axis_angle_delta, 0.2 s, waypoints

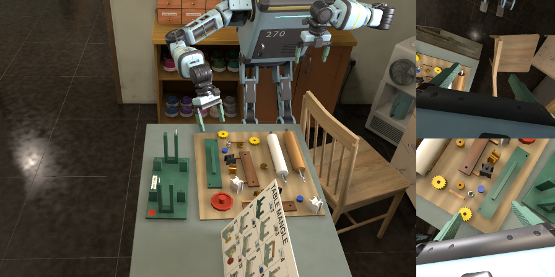R 599 -442 108, 45 19 -87, 60 -79 14, 110. L 433 1 285, 0 0 -100, 0 100 0, 110. Base. Camera 1855 -695 1128, -74 14 -65, 16 99 4

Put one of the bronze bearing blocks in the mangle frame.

right position: 3.5 1.2 -1.7; rotation: 0.24 0.00 -0.97 12.3
left position: 0.0 0.0 0.0
